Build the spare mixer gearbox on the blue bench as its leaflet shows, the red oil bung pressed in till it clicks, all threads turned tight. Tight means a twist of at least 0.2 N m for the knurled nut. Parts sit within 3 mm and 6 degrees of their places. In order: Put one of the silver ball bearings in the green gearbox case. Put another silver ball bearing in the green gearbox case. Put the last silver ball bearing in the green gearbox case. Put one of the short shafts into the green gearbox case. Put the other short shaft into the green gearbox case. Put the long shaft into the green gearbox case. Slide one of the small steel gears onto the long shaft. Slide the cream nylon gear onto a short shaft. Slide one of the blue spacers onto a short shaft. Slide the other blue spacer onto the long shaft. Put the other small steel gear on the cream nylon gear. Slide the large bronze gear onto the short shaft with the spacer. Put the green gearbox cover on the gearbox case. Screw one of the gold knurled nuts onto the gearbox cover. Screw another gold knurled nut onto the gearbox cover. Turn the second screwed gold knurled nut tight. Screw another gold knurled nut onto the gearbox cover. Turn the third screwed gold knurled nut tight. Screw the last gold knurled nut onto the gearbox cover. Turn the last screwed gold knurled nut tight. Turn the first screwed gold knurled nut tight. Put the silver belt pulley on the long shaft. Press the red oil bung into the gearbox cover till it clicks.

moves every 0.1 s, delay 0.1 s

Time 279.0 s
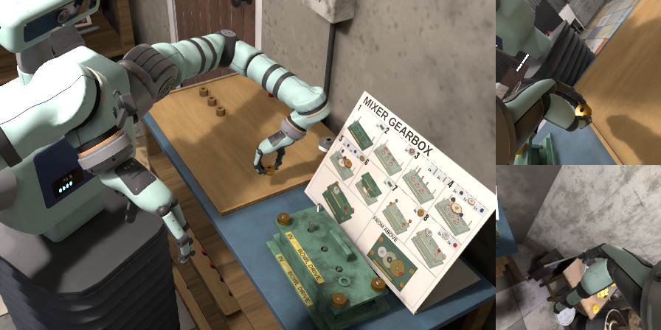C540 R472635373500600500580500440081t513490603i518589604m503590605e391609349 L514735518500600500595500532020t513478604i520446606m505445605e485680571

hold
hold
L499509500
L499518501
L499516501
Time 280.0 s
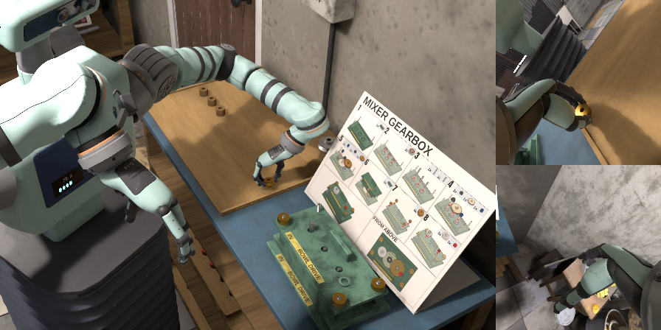C540 R472635373500600500580500440081t513490603i518589604m503590605e391609349 L514745518500600500595500531020t513478604i520446606m505445605e483688569

L499502500
L499500500
L499499500
hold
hold
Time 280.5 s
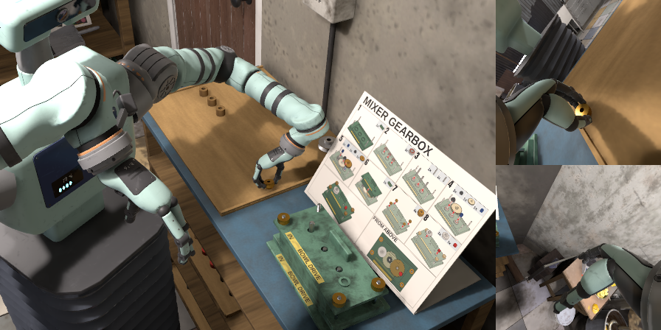C540 R472635373500600500580500440081t513490603i518589604m503590605e391609349 L514746518500600500595500531020t513478604i520446606m505445605e483689568

Lt501494499i499504499m500502500
Lt500499500i500501500m500501500
Lt500501500i500499500m500499500
Lt500501500i500498500m500498500
Lt500502500i500497500m500497500
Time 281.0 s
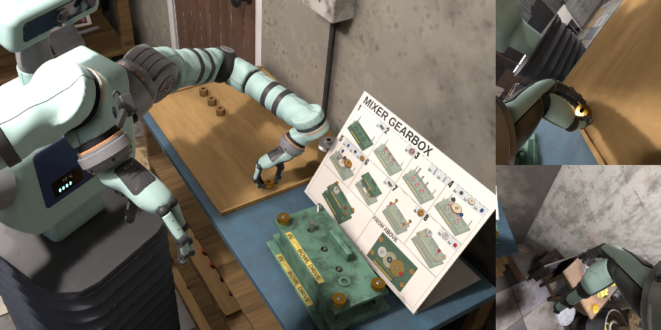C540 R472635373500600500580500440081t513490603i518589604m503590605e391609349 L514746518500600500595500531022t513479605i520445606m506444605e483689568

Lt500502500i500497500m500497500
Lt500508500i500490500m500492500
Lt500508500i500489500m500491500
hold
hold
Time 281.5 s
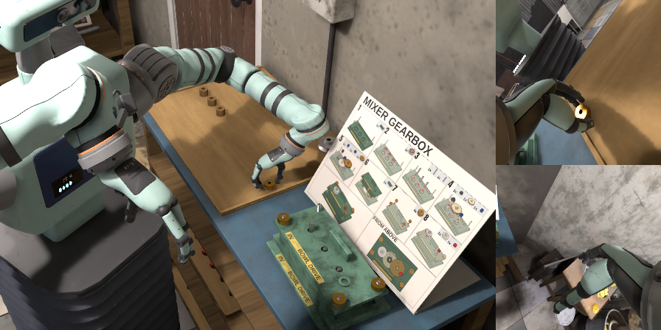C540 R472635373500600500580500440081t513490603i518589604m503590605e391609349 L514746519500600500595500531037t513486605i520436606m506436605e483689568

hold
hold
L498493500
L498482500
L499475499
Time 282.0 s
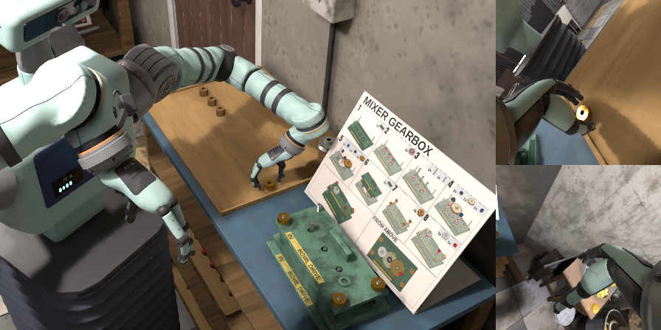C540 R472635373500600500580500440081t513490603i518589604m503590605e391609349 L513744519500600500595500531043t513488604i520432606m506433605e483689569

L499475499
L498481499
hold
L499497500
hold
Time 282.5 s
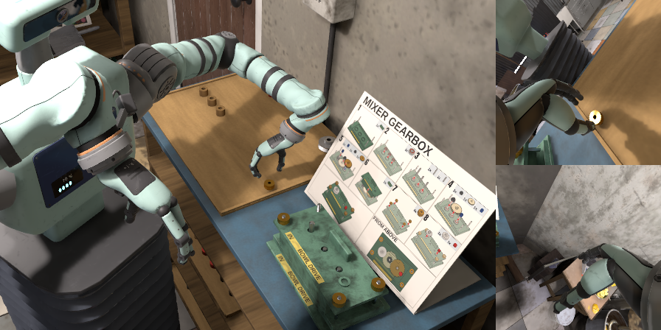C540 R472635373500600500580500440081t513490603i518589604m503590605e391609349 L513736518500600500595500531044t513488604i520432606m506433605e484681571

hold
L500509500
L501520499e499520493
L501522499e498522492
L500518500501500500500e498516494
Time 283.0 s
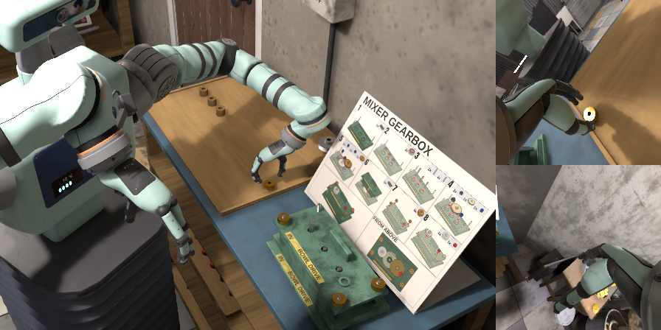C540 R472635373500600500580500440081t513490603i518589604m503590605e391609349 L514742518500600500595500531044t513488604i520432606m506433605e484685569

L499512500
L498506500
hold
hold
hold
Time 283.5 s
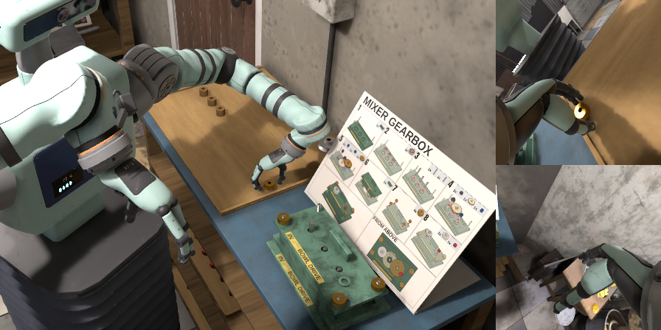C540 R472635373500600500580500440081t513490603i518589604m503590605e391609349 L514747518500600501595500531044t513488604i520432606m506433605e483690568

Lt500496500i500503499m500502500
Lt500494500i500505499m500505500
Li500505500
Lt500495500i500505500m500505500
Lt500496500i500504500m500505500
Lt500496500i500505500m500505500
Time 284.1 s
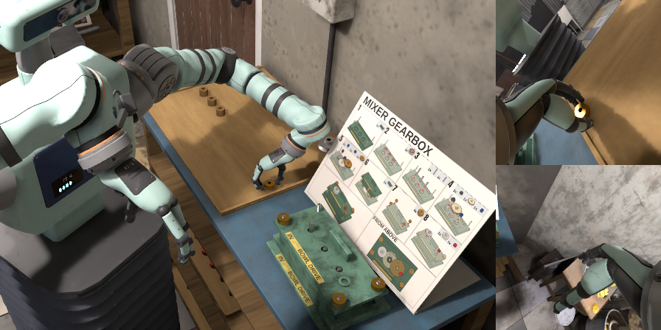C540 R472635373500600500580500440081t513490603i518589604m503590605e391609349 L514747518500600501595500531031t513482605i520438605m506439605e483690568

Lt500496500i500505500m500505500
Lt500496500i500505500m500505500
Lt500496500i500505500m500505500
Lt499500500i500505500m500499500
Lt499499500i500501500m500501500
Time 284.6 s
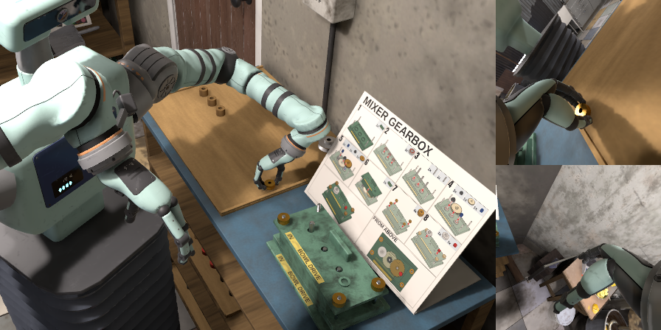C540 R472635373500600500580500440081t513490603i518589604m503590605e391609349 L514747518500600501595500531022t513479605i520445605m506444606e483690568

Lt500493498i499501499m500503498
Lt501488497i499503499m500506498
hold
L499497499i499504499
L499491499500498500500
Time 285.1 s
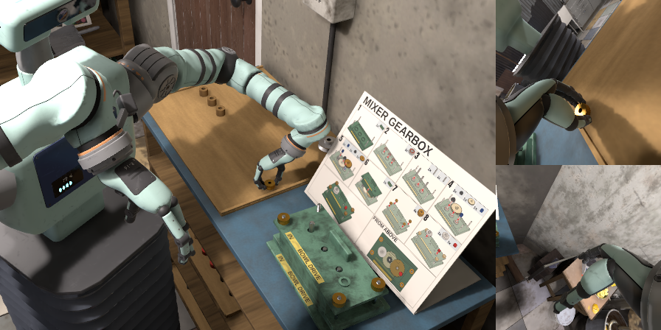C540 R472635373500600500580500440081t513490603i518589604m503590605e391609349 L514747518500600501595500531020t513477604i520445605m506444605e483690568

L499483499500495500500t501491498
L500480498500490500500
L502480496500485500500
L504481493499482500500
L505483491499481500500
